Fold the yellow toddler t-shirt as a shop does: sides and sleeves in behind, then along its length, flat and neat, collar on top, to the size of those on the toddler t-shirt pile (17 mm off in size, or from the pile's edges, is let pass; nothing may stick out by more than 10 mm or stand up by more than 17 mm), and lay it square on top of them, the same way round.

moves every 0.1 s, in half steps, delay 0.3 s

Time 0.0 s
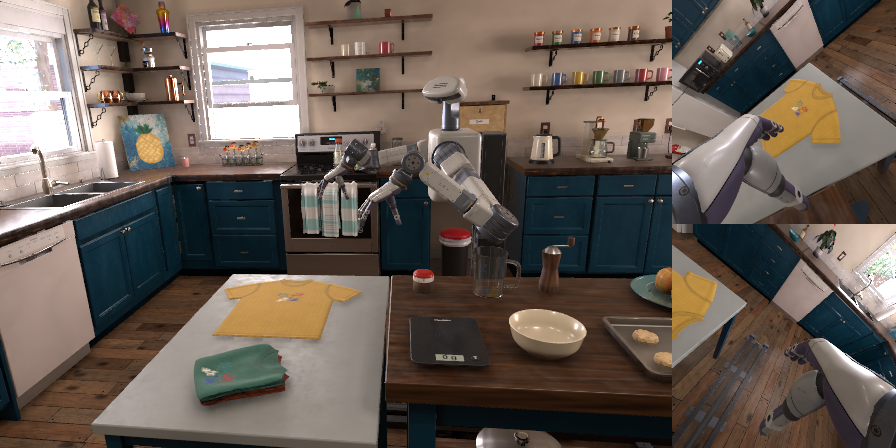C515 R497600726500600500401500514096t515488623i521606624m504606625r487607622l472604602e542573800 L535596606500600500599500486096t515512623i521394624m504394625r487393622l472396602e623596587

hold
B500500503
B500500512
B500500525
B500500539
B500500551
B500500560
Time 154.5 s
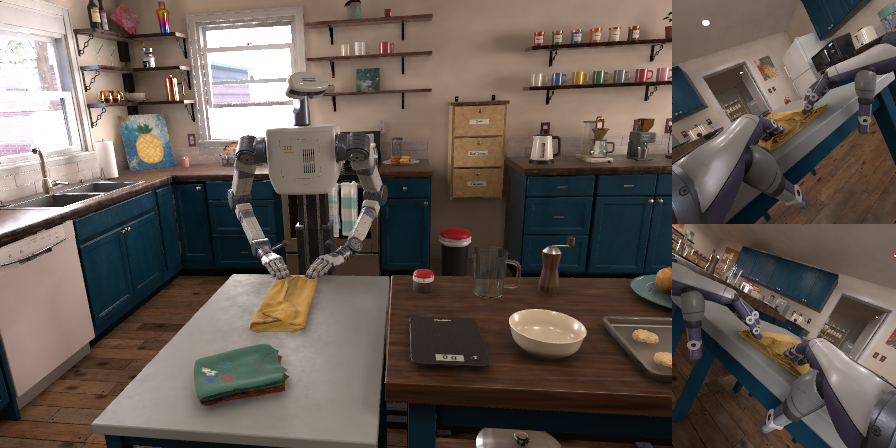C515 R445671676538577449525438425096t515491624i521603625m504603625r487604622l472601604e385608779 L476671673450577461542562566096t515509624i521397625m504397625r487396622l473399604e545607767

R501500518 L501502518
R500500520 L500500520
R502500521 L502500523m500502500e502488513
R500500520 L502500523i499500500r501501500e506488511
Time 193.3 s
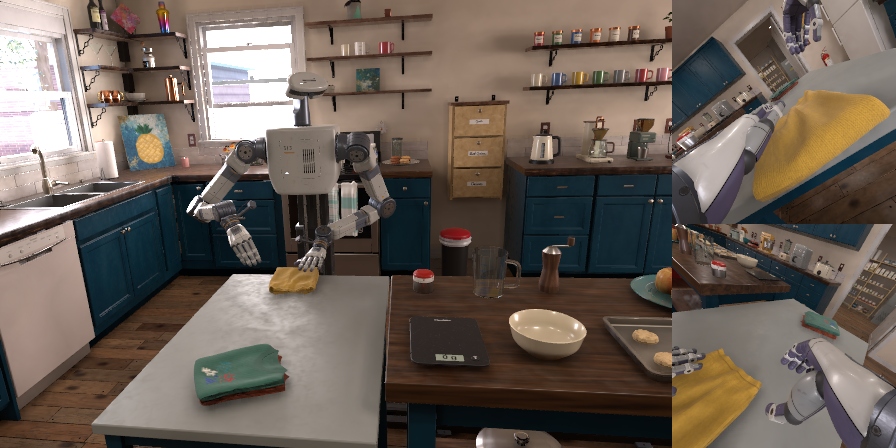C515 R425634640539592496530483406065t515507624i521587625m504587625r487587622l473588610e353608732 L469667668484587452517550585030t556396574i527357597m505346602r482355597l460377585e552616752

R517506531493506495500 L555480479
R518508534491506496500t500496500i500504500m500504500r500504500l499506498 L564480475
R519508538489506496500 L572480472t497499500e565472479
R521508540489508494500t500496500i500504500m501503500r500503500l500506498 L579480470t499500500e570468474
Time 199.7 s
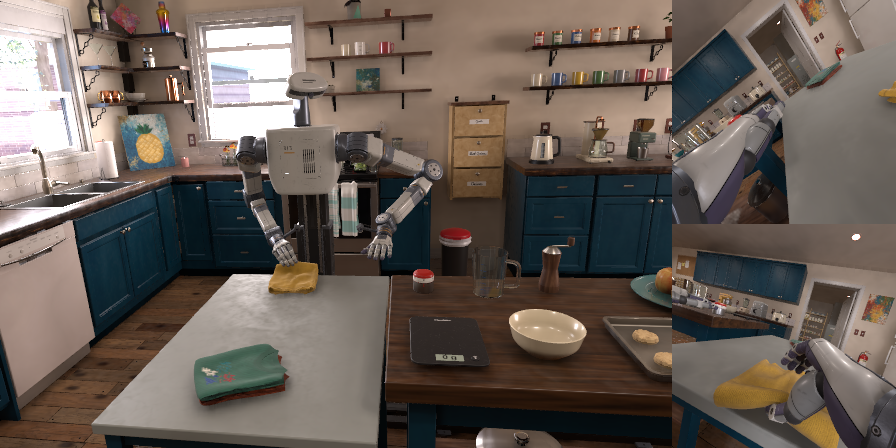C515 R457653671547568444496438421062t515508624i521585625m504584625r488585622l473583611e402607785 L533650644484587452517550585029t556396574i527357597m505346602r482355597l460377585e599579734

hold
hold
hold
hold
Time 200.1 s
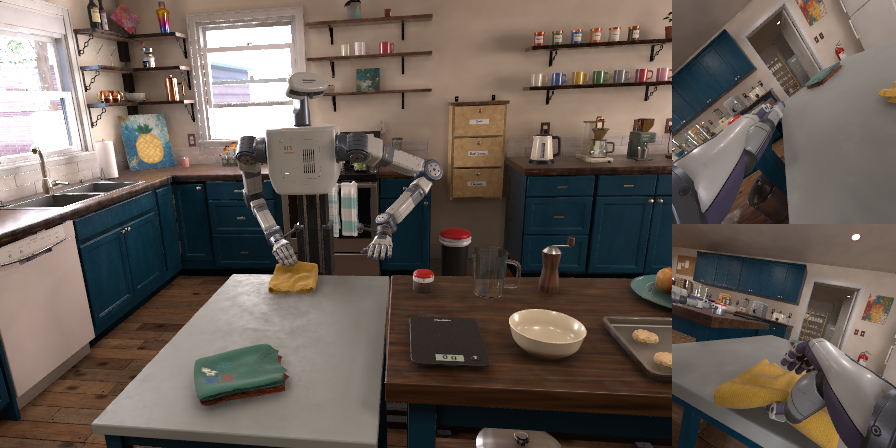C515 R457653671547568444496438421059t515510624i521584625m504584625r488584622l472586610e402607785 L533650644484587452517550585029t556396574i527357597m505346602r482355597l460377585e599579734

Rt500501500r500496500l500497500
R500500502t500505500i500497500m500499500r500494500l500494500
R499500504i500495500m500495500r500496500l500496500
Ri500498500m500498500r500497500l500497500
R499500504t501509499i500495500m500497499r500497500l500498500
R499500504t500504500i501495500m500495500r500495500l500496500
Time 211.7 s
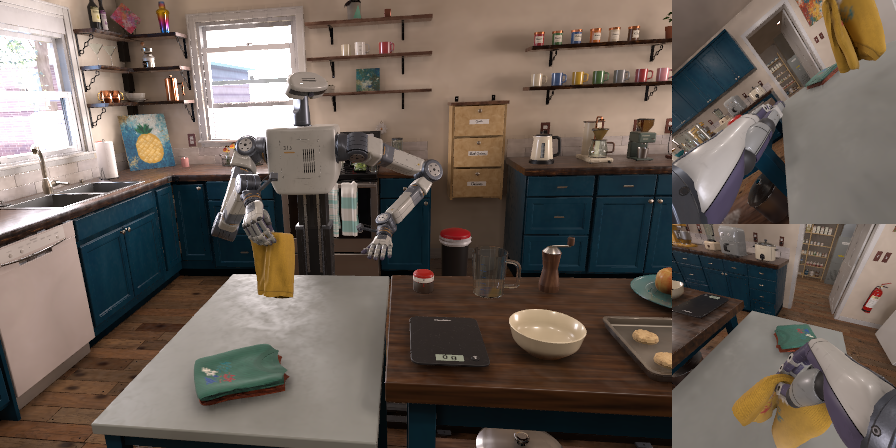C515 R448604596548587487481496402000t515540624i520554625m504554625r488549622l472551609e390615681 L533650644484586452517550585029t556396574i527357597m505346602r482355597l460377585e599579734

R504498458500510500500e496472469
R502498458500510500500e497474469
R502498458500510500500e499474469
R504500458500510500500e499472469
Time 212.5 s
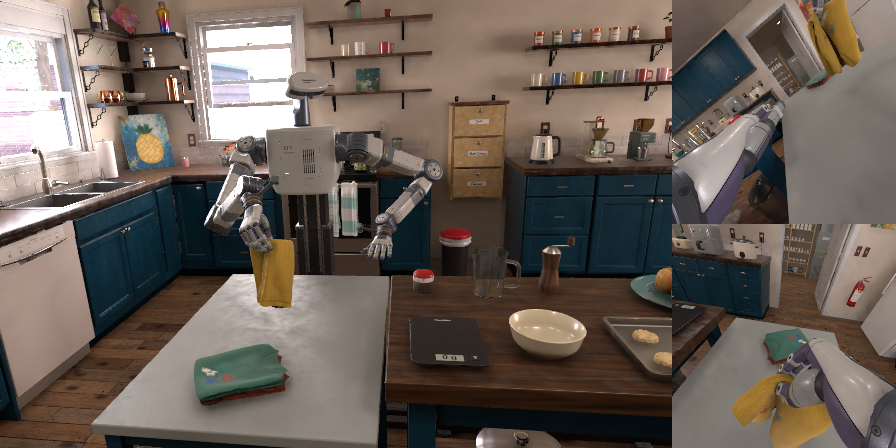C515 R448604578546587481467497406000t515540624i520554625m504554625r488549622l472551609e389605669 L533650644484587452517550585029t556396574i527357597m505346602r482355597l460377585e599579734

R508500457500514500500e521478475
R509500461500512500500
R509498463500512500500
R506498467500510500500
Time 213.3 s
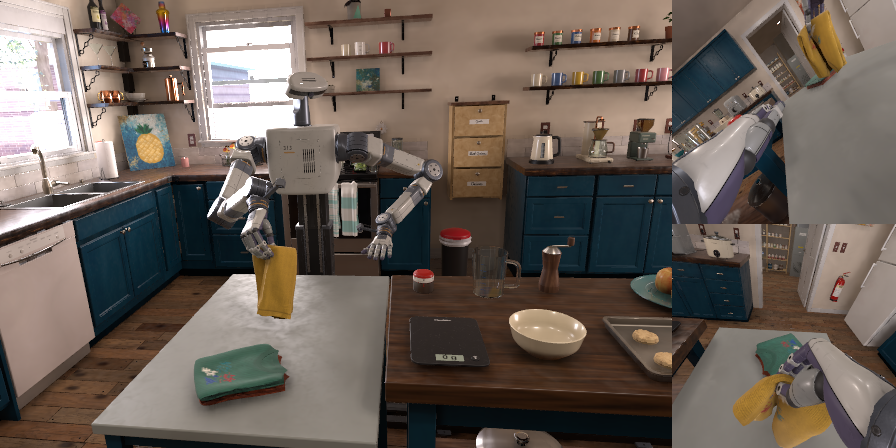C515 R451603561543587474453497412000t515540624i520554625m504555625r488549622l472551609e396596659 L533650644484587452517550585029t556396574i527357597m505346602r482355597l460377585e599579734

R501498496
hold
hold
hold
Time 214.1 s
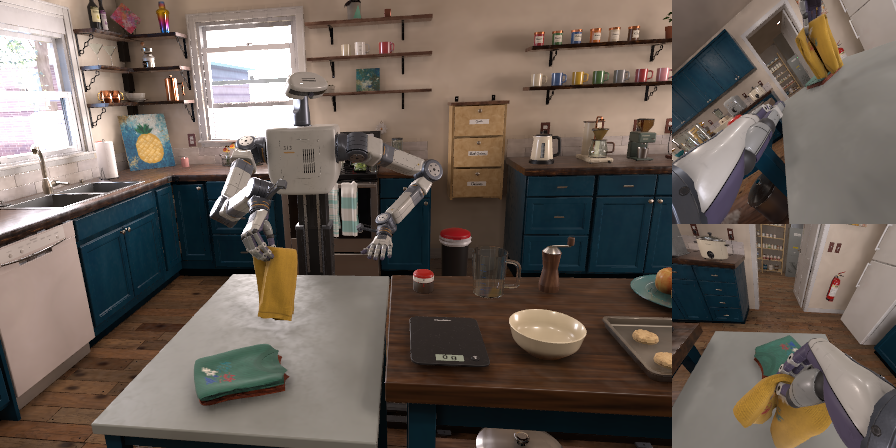C515 R452603558542586472450497413000t515540624i520554625m504555625r488549622l472551609e399594657 L533650644484587452517550585029t556396574i527357597m505346602r482355597l460377585e599579734

hold
hold
hold
hold
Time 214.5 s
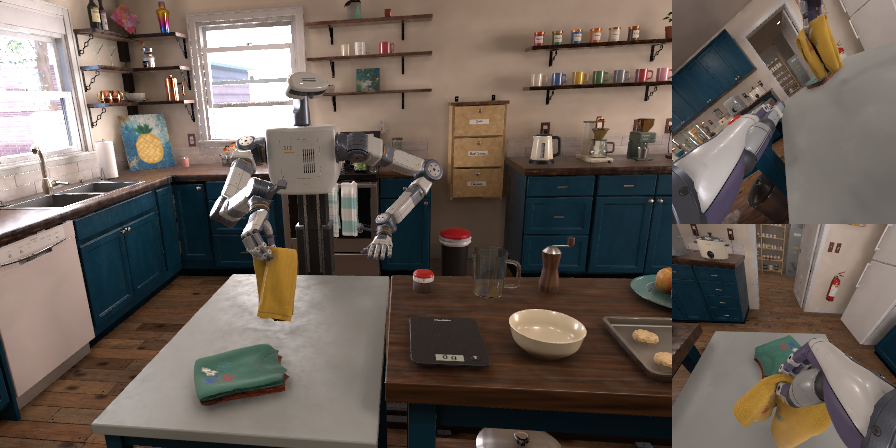C515 R452603558542586472450497413000t515540624i520554625m504555625r488549622l472551609e399594657 L533650644484587452517550585029t556396574i527357597m505346602r482355597l460377585e599579734

hold
hold
hold
hold
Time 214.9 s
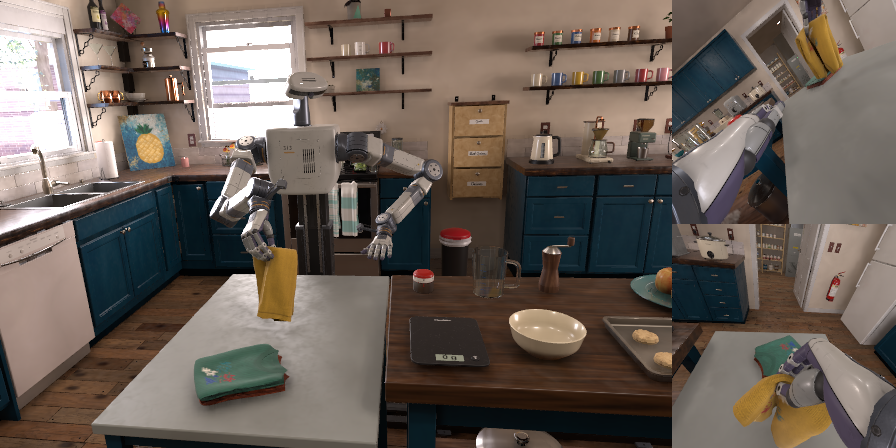C515 R452603558542586472450497413000t515540624i520554625m504555625r488549622l472551609e399594657 L533650644484587452517550585029t556396574i527357597m505346602r482355597l460377585e599579734

hold
hold
R498500500
R496500499500502500500 B500500501
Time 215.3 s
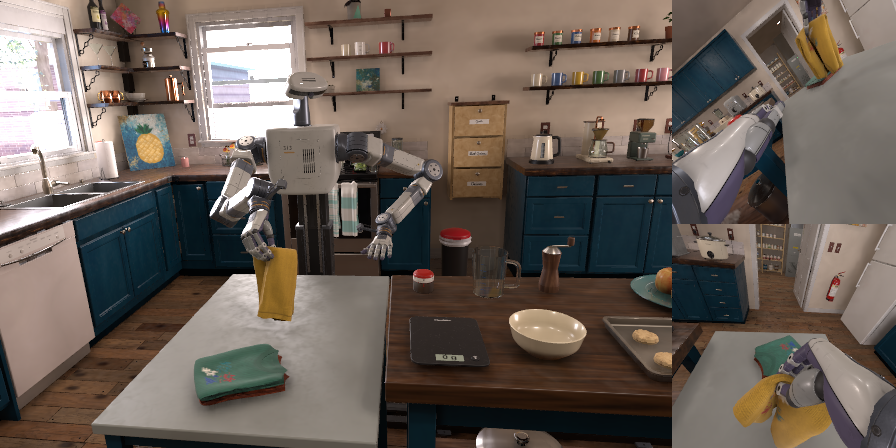C515 R452603558542586472450497413000t515540624i520554625m504555625r488549622l472551609e399594657 L533650644484587452517550585029t556396574i527357597m505346602r482355597l460377585e599579734

R494500501 B500500502
R491500503 B500500503
R489500502500502500500 B500500504
R487498502 B500500505
R486498501500502500500 B500500506
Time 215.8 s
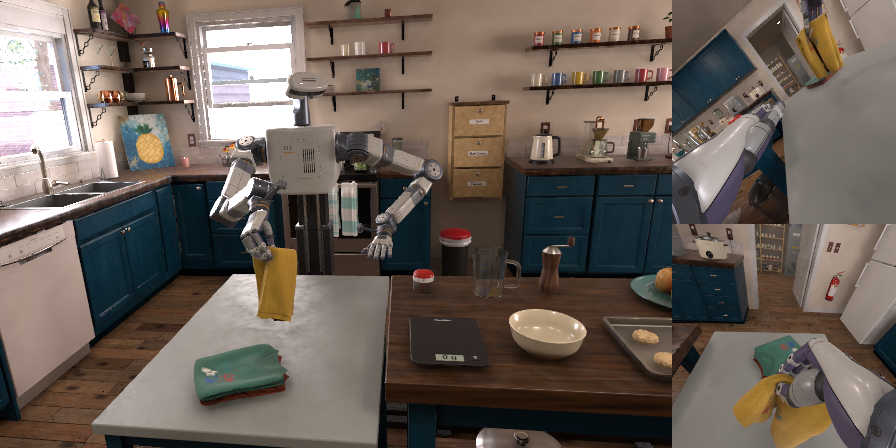C515 R452603558542586472450497414000t515540624i520554625m504555625r488549622l472551609e399594657 L533650644484587452517550585029t556396574i527357597m505346602r482355597l460377585e599579734

R481500503500502500500 B500500507
R477502502500504500500 B500500508
R475500504500504500500 B500500509
R475500504500504500500 B500500510
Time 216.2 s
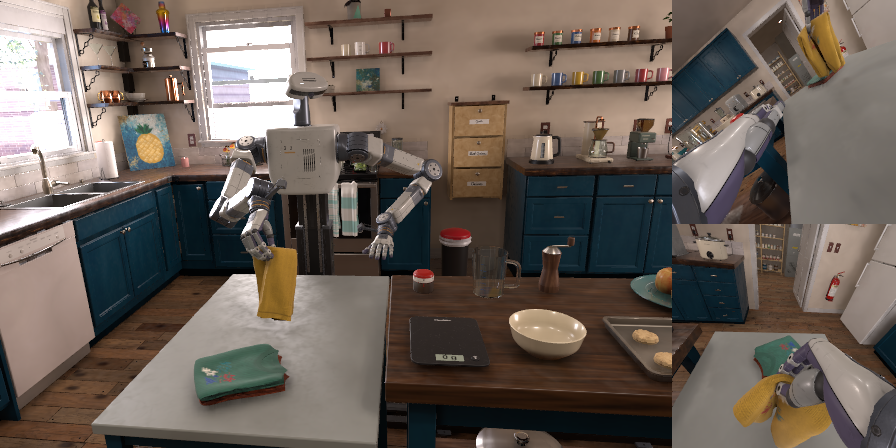C515 R452603558542586472450497414000t515540624i520554625m504555625r488549622l472551609e399594656 L534650645485587452515550585029t556396574i527357597m505346602r482355597l460377585e599579736

R473500503500504500500 B500500511
R469500503500506500500 B500500512
R467498504500506500500 B500500512
R467500504500506500500 B500500513
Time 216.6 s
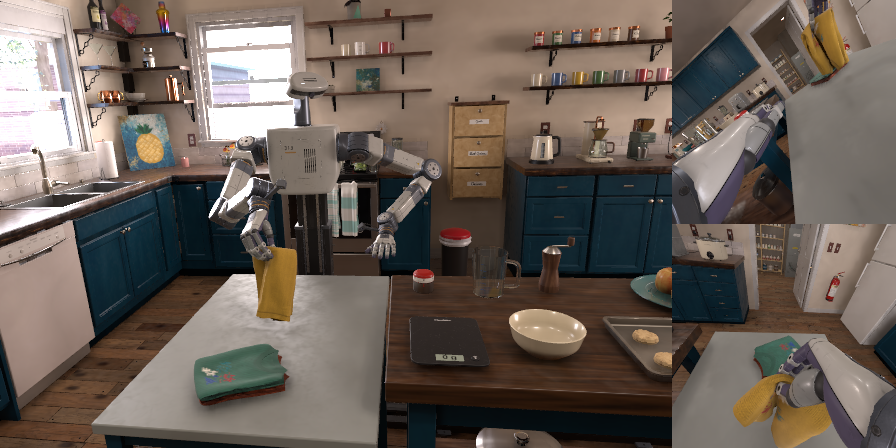C515 R452603558542586472450496414000t515540624i520554625m504555625r488549622l472551609e398595656 L537650646486587452513550586029t556396574i527357597m505346602r482355597l460377585e599579739

R463500503502506500500 B500500514
R460500505502506500500 B500500515
R458500507500506500500e470502509 B500500516
R458500507500506500500 B500500516
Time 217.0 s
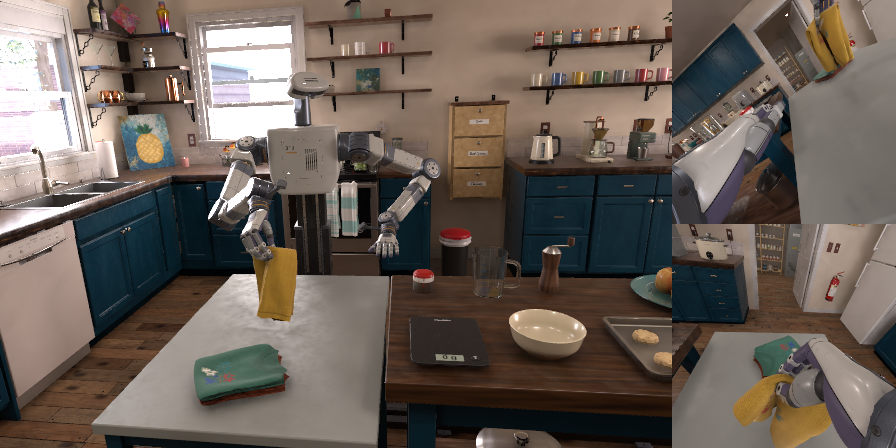C515 R452603558542586472449496414000t515540624i520554625m504555625r488549622l472551609e398597655 L540650649488586451510550586029t556396574i527357597m505346602r482355597l460377585e599579744

R457498504500508500500 B500500517
R452498506500508500500 B500500518
R452500506500508500500 B500500519
R448500507500508500500 B500500519
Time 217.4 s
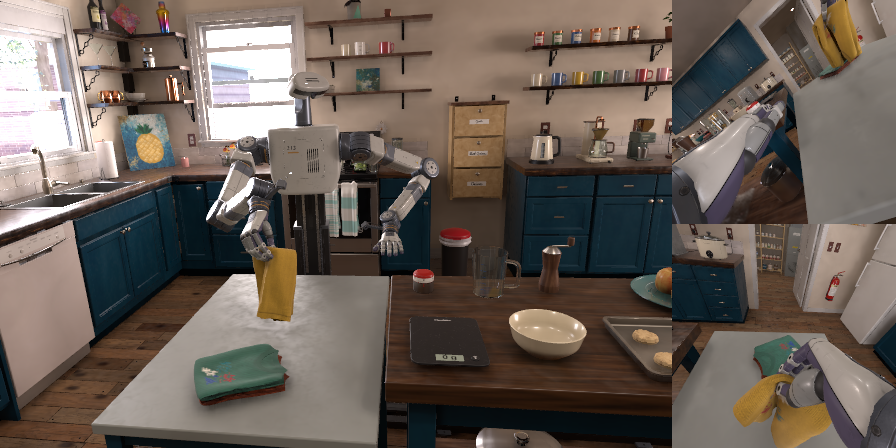C515 R451603558542586472450497414000t515540624i520554625m504555625r488549622l472551609e396597653 L544650652490586451506550586029t556396574i527357597m505346602r482355597l460377585e598579750

R448500507500508500500 B500500520
R446500506500508502500 B500500521
R446500506500510500500 B500500522
R442500508500510500500e461502515 B500500522
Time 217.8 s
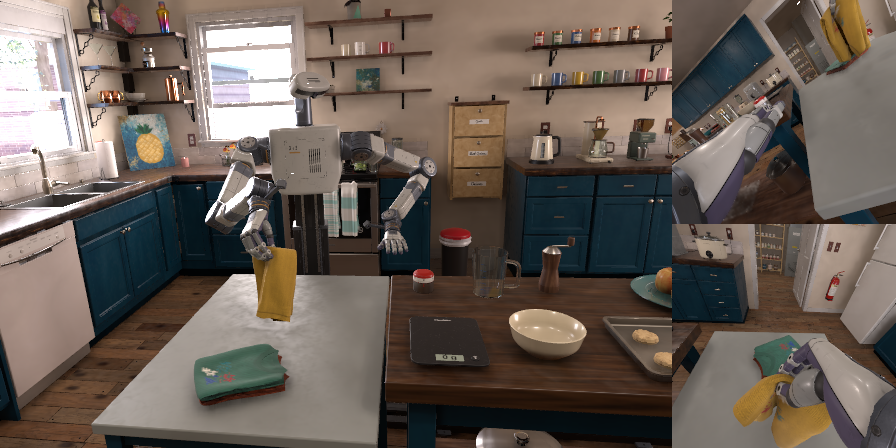C515 R451603558542586472450497414000t515540624i520554625m504555625r488549622l472551609e395598652 L548650656493586450502550587029t556396574i527357597m505346602r482355597l460377585e598579757

R442500508500510500500 B500500522
R438500507500510500500 B500500523
R440500507500510500500 B500500524
R440500507500510500500 B500500524
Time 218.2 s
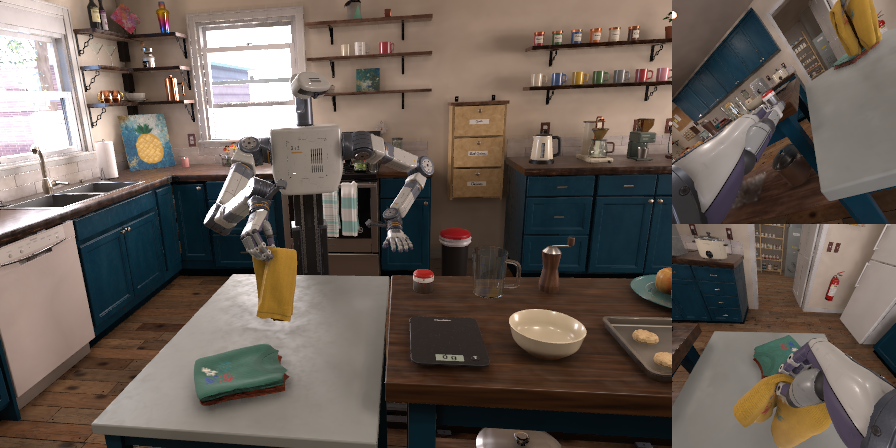C515 R452603558542586472449497414000t515540624i520554625m504555625r488549622l472551609e394600650 L553650661496586450496550587029t556396574i527357597m505346602r482355597l460377585e596579764

R437500509500510500500 B500500524
R435500509502510500500 B500500524
R433498508500510500500e456498518 B500500525
R433500508500512500500e454496520 B500500525
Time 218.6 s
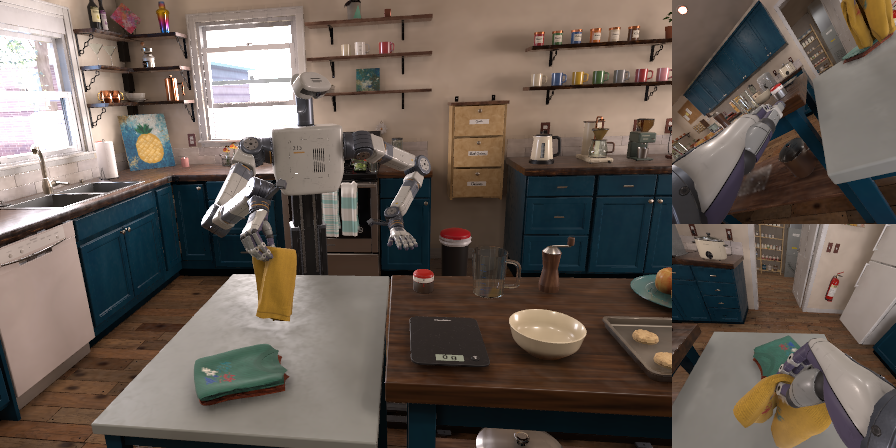C515 R451603558542586472449496414000t515540624i520554625m504555625r488549622l472551609e393600648 L558650667499586450490550586029t556396574i527357597m505346602r482355597l460377585e594579773

R433500508500512500500 B500500525
R433500510502510500500 B500500526
R433500510500510500500 B500500526
R431500510500512500500 B500500526
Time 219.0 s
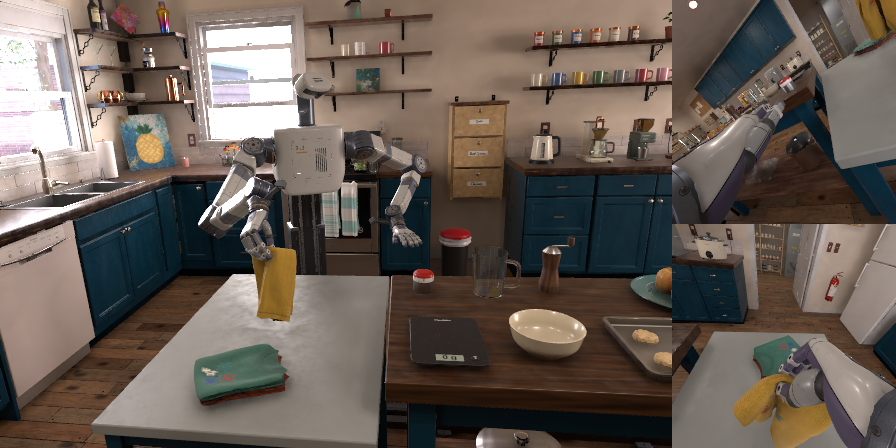C515 R451603558542586472449496414000t515540624i520554625m504555625r488549622l472551609e391600647 L563650673503586450484550585029t556396574i527357597m505346602r482355597l460377585e591579782

R431500508500512500500 B500500526
R431500508500510500500 B500500527
R431500510500510500500 B500500527
R431500510500512500500 B500500526
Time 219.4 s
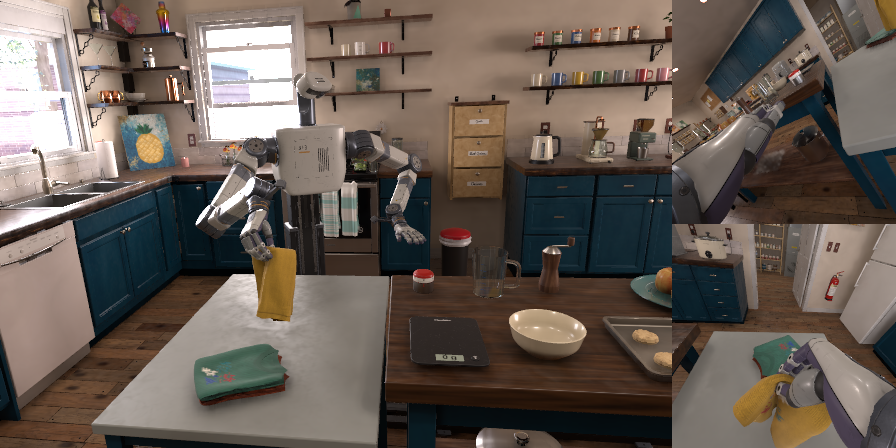C515 R451603558542586472449497414000t515540624i520554625m504555625r488549622l472551609e389600645 L567650680506586450479550584029t556396574i527357597m505346602r482355597l460377585e587579791

R429498509500512500500e449488523 B500500526
R429500509500512502500e449486523 B500500527
R431500510500510502500e451486526 B500500527
R433500508502510500500e454488528 B500500526
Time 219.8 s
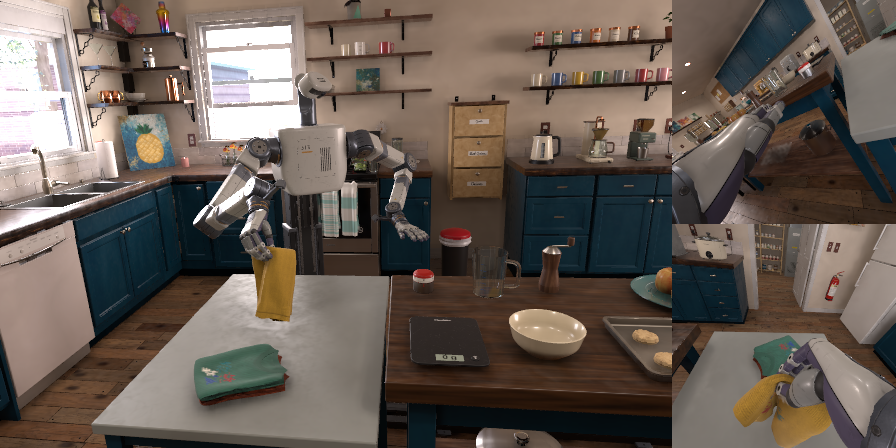C515 R451603558542586472449497414000t515540624i520554625m504555625r488549622l472551609e387600644 L571650688510586451472550582029t556396574i527357597m505346602r482355597l460377585e583579800

R431498508500512500500e452486528 B500500526
R431500508500512500500e452484528 B500500526
R431502510500512500500e450484530 B500500526
R433500510500510500500 B500500526
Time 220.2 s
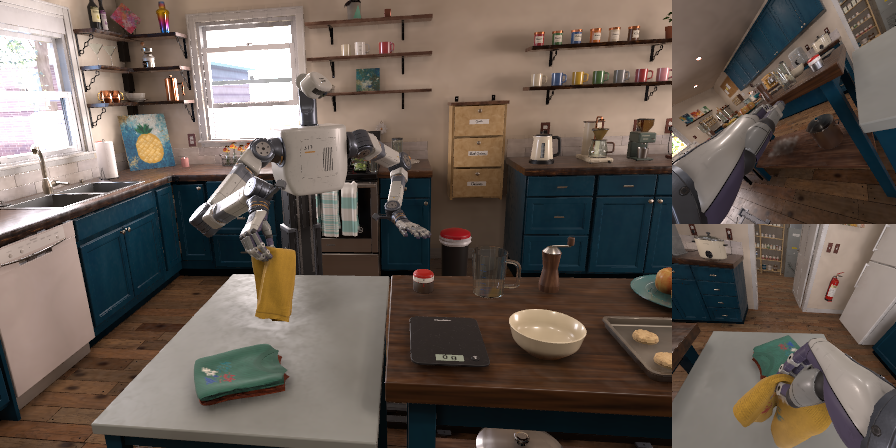C515 R451604558541587472449496414000t515540624i520554625m504555625r488549622l472551609e384597642 L575650696514586452465550579029t556396574i527357597m505346602r482355597l460377585e578579808

R433500510500510500500 B500500526
R435498509500510500500 B500500525
R436498507500512500500 B500500524
R437500509502510500500e460482529 B500500524
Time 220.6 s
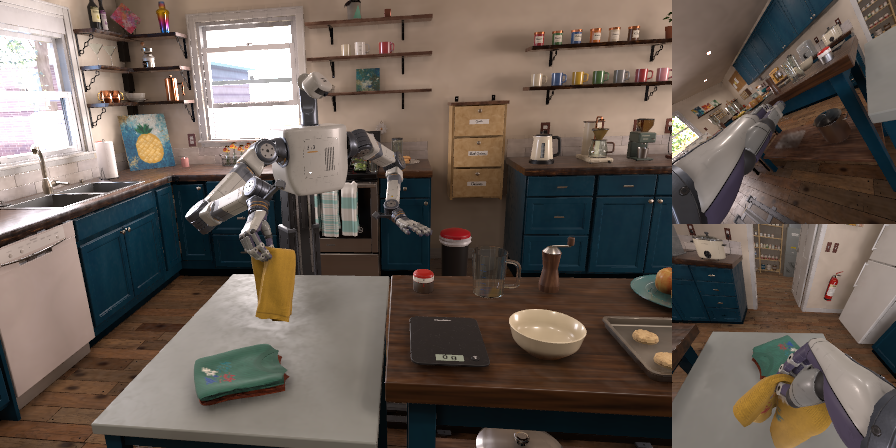C515 R450604558542586472449497414000t515540624i520554625m504555625r488549622l472551609e382594642 L577650703517586453460550577029t556396574i527357597m505346602r482355597l460377585e572579816

R439500509502510500500e460482531 B500500524
R440500507500510500500e462486532 B500500524
R442500508500510500500e468494533 B500500523
R442500508500510500500e472498533 B500500522
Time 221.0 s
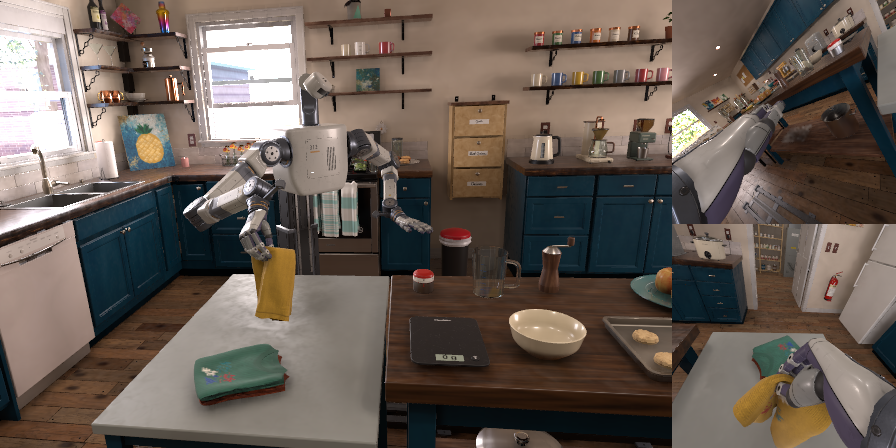C515 R450603558542586472449497414000t515540624i520554625m504555625r488549622l472551609e380591641 L580650712521586454454550574029t556396574i527357597m505346602r482355597l460377585e566579823

R444498508500510500500e475500534 B500500522
R446500506500508500500e477504535 B500500521
R446500506500508502500e479508535 B500500521
R448500507500508502500e484510534 B500500520
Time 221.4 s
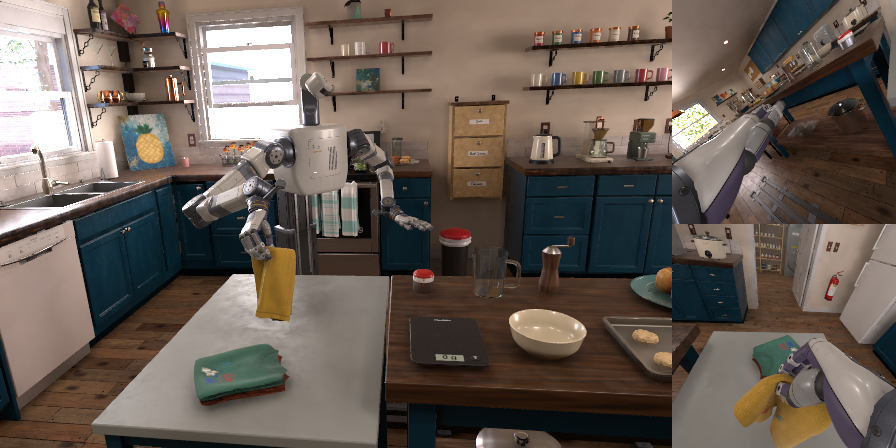C515 R451603558542586472449497414000t515540624i520554625m504555625r488549622l472551609e380589642 L581650720524586456449550570029t556396574i527357597m505346602r482355597l460377585e560579829

R448500507500510500500e486512534 B500500520
R450500505500508500500e486512532 B500500519
R452500506500508500500e486512530 B500500518
R456498506500508500500e489510528 B500500517
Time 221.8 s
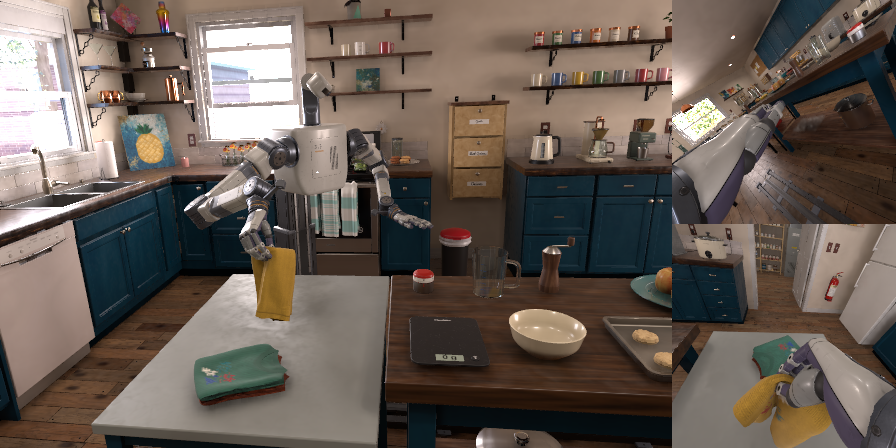C515 R450603558541587472449496414000t515540624i520554625m504555625r488549622l472551609e382591643 L582650726527586458445550567029t556396574i527357597m505346602r482355597l460377585e554579835

R456500506500508500500e489510528 B500500517
R458500505500506500500e489508528 B500500516
R460500505500506500500 B500500515
R462498505500506500500 B500500514
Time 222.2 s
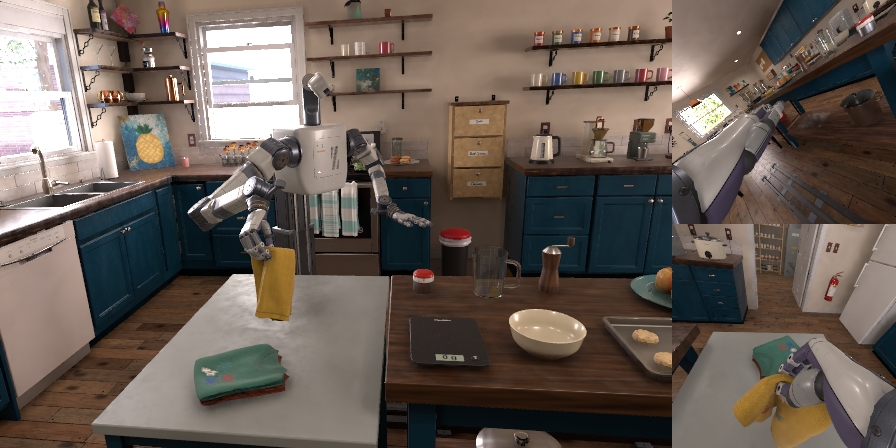C515 R450603558542586472449497414000t515540624i520554625m504555625r488549622l472551609e384593645 L582650732529586459442550564029t556396574i527357597m505346602r482355597l460377585e549579839

R464502506500506500500 B500500514
R467500504500506500500 B500500513
R469500503500506500500 B500500512
R471500503 B500500511
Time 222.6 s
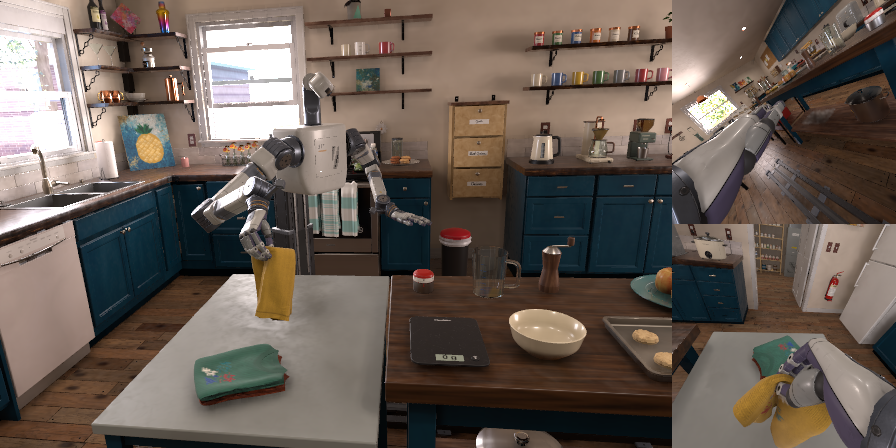C515 R450603558542586472449497414000t515540624i520554625m504555625r488549622l472551609e386595646 L582650737531586460439550561029t556396574i527357597m505346602r482355597l460377585e544579843

R475500504500504502500 B500500510
R477498504500504500500 B500500509
R479500502500504500500 B500500508
R481500503500504500500 B500500507
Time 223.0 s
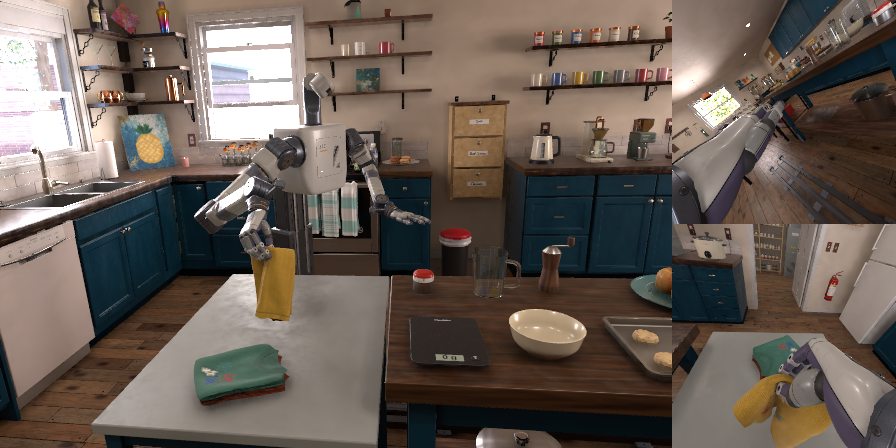C515 R450603558542586472449497414000t515540624i520554625m504555625r488549622l472551609e388596647 L582650741532586461437550559029t556396574i527357597m505346602r482355597l460377585e540579845

R484500501 B500500506
R486500501500502500500 B500500505
R487500502500502500500 B500500505
R491500503 B500500504
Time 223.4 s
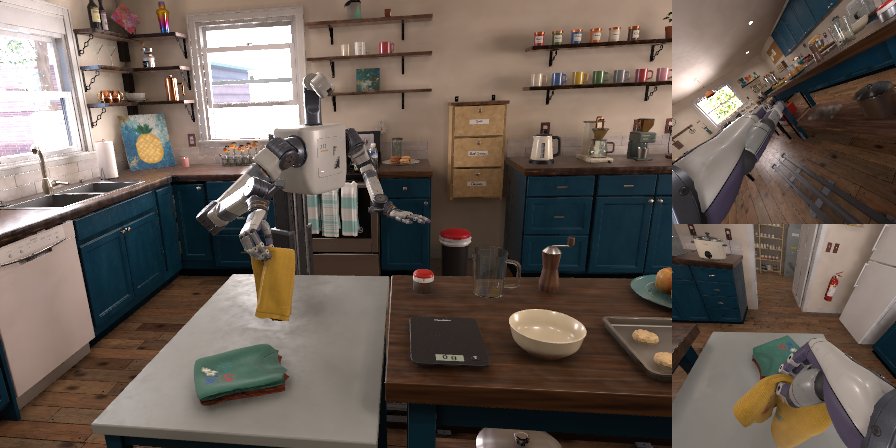C515 R450603558541586472449496414000t515540624i520554625m504555625r488549622l472551609e389597648 L582650744533586462435550558029t556396574i527357597m505346602r482355597l460377585e538579847

R494500501
B500500501
R498500500
hold
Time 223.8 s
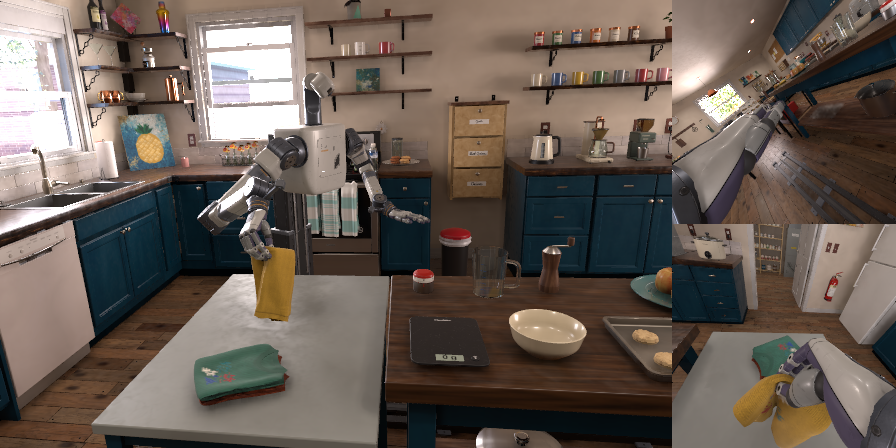C515 R450603558542586472449496414000t515540624i520554625m504555625r488549622l472551609e390598649 L582650746534587463434550557029t556396574i527357597m505346602r482355597l460377585e536579848

hold
hold
hold
hold
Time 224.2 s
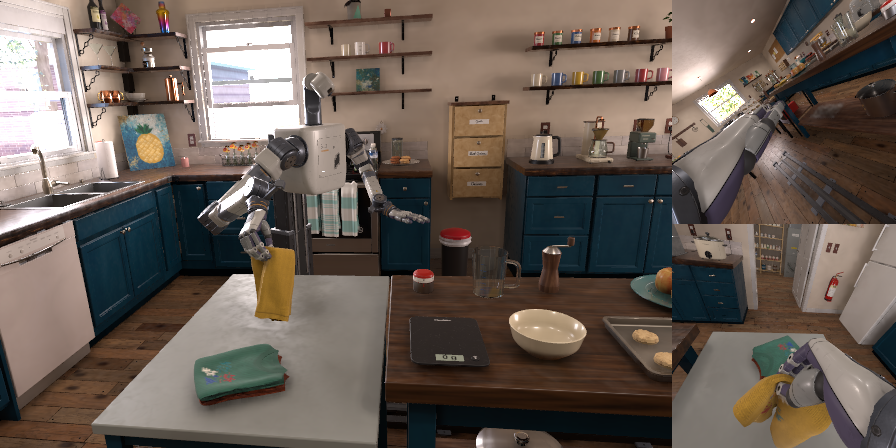C515 R450603558542586472449496414000t515540624i520554625m504555625r488549622l472551609e390598649 L582650746534587463434550557029t556396574i527357597m505346602r482355597l460377585e536579848

hold
hold
hold
hold
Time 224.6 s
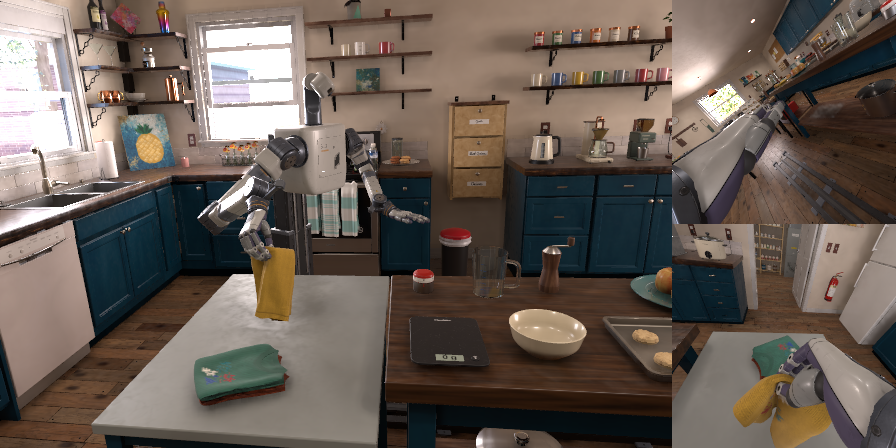C515 R450603558541587472449496414000t515540624i520554625m504555625r488549622l472551609e390598649 L582650746534587463434550557029t556396574i527357597m505346602r482355597l460377585e536579848

hold
hold
hold
hold
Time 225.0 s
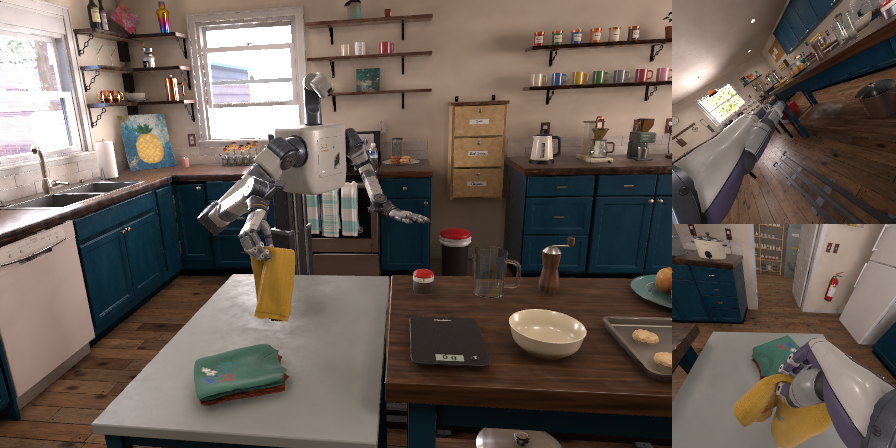C515 R450603558541587472449496414000t515540624i520554625m504555625r488549622l472551609e390598649 L582650746534587463434550557029t556396574i527357597m505346602r482355597l460377585e536579848

hold
hold
hold
hold
hold
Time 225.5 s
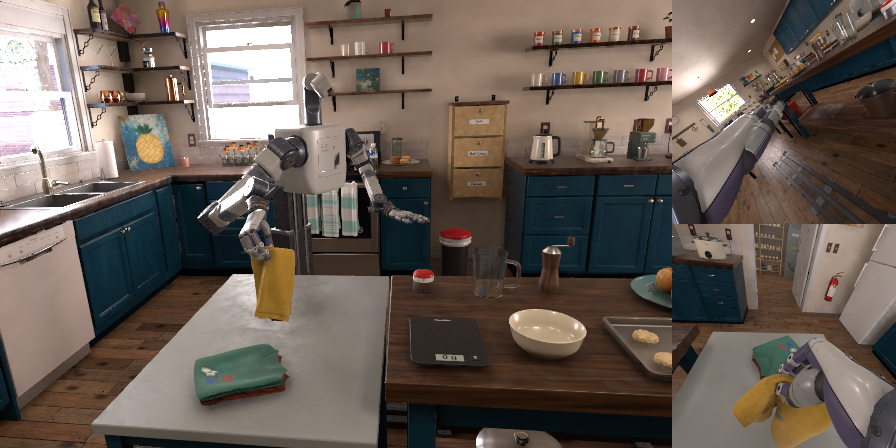C515 R450603558542587472449496414000t515540624i520554625m504555625r488549622l472551609e390598649 L582650746534587463434550557029t556396574i527357597m505346602r482355597l460377585e536579848

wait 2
R507500493500502500500
R515500486500504500500
R524500478500506500500
R531500473500508500500
R536502468502510498500
R539502464502510498500
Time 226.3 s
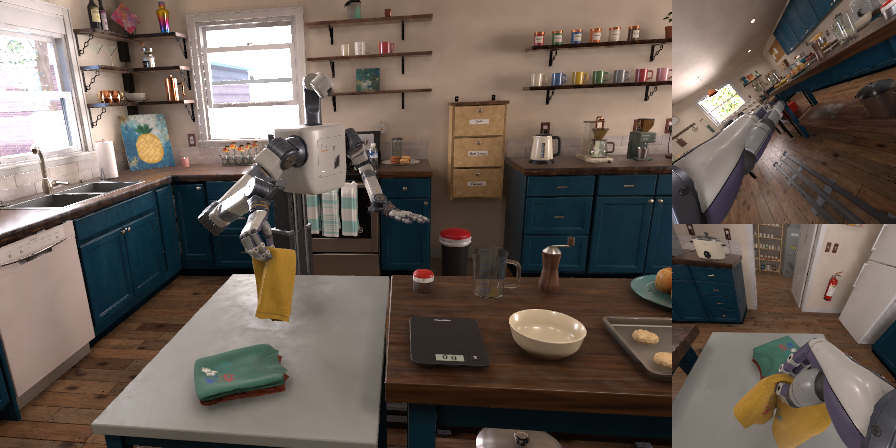C515 R451604558541586472448496414000t515540624i520554625m504555625r488549622l472551609e391598647 L582650746534586463434550557029t556396574i527357597m505346602r482355597l460377585e536579848

R542502461500512500500e525476443
R542502461500512500500
R540502460500512500500
R538502460502512498500
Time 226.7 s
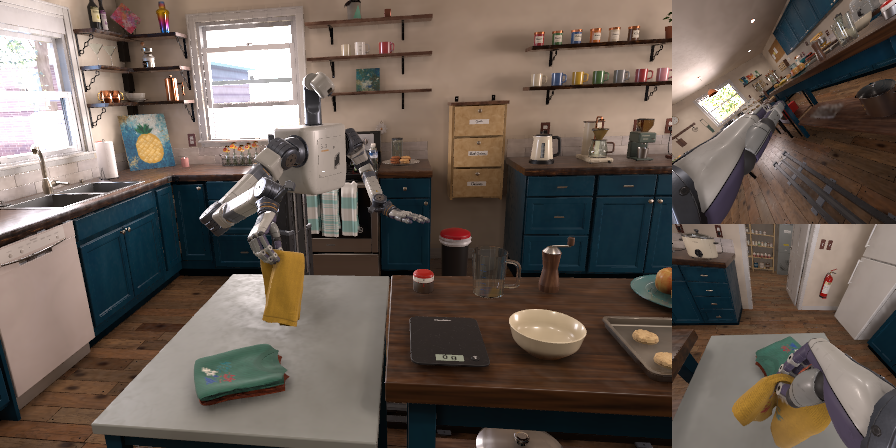C515 R458604551540587470443498418000t515540624i520554625m504555625r488549622l472551609e396596638 L582650746534587463434550557029t556396574i527357597m505346602r482355597l460377585e536579848

R533502461500510498500
R527502462500510500500e530478461
R521502465500510500500e526480466
R517502464500512500500e528484469
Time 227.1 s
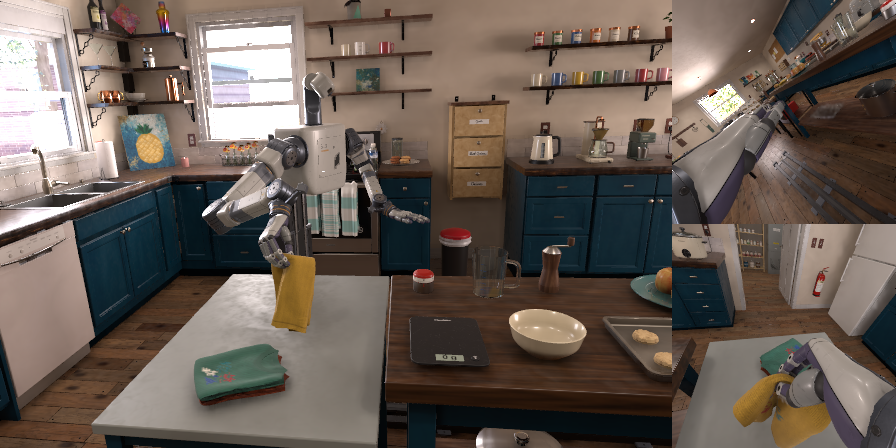C515 R466604543537587467436498423000t515540624i520554625m504555625r488549622l472551609e401591627 L582650746534587463434550557029t556396574i527357597m505346602r482355597l460377585e536579848

R515506464500512498500
R515506462500512498500
R515508460500510500500
R515510460500510500500
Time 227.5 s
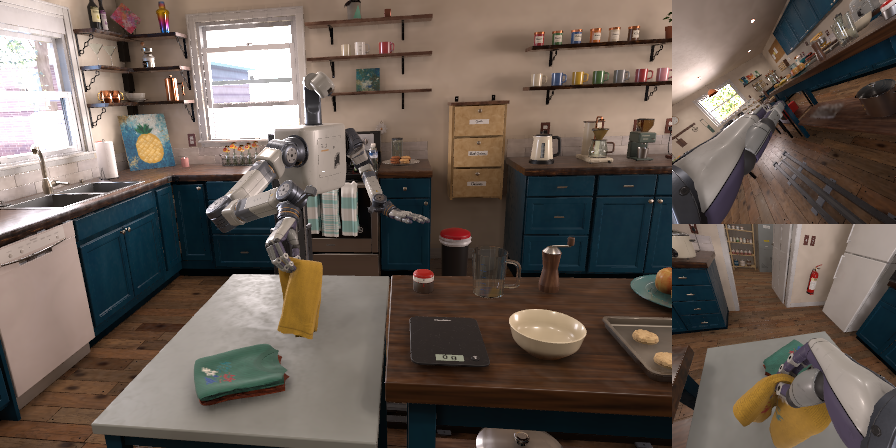C515 R470605536535587465432498427000t515540624i520554625m504555625r488549622l472551609e407587620 L582650746534587463434550557029t556396574i527357597m505346602r482355597l460377585e536579848

R513510462500510500500
R511510463500512498500
R511510463500512498500
R510510465500510500500
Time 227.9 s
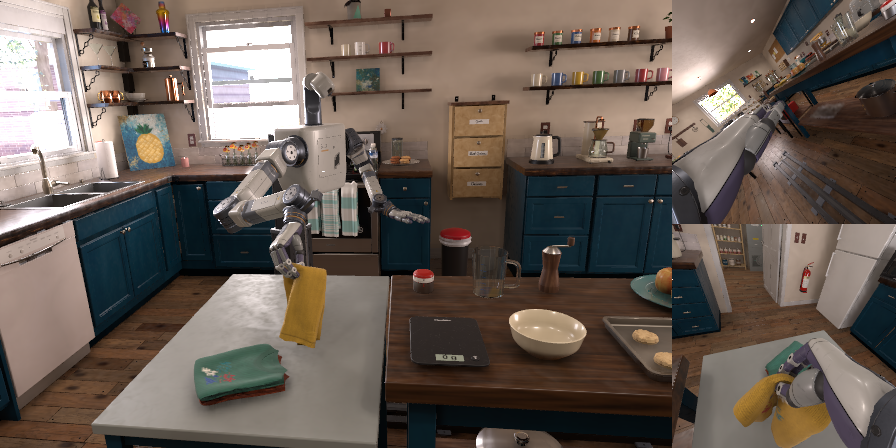C515 R473607527533587462426499433000t515540624i520554625m504555625r488549622l472551609e415587615 L582650746534587463434550557029t556396574i527357597m505346602r482355597l460377585e536579848

R508508469500508500500
R507508473500508500500
R506506479500506500500
R505504485500504500500
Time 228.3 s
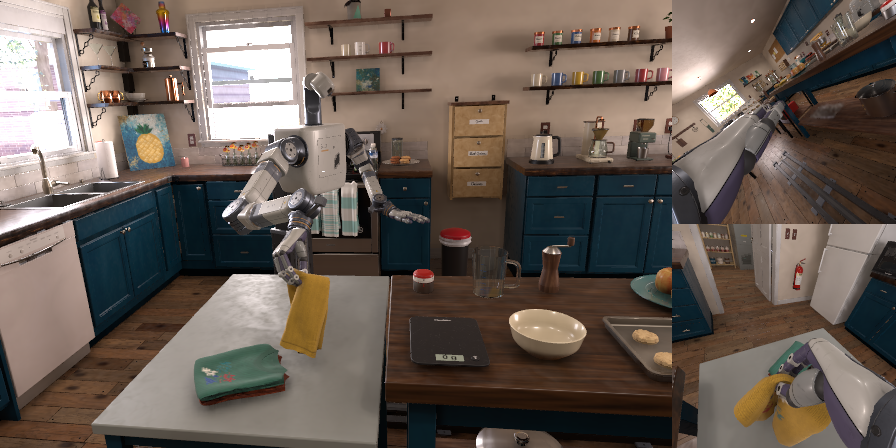C515 R475609520530587460421500439000t515540624i520554625m504555625r488549622l472551609e423588612 L582650746534587463434550557029t556396574i527357597m505346602r482355597l460377585e536579848

R502502490
R501500496500502500500
hold
hold
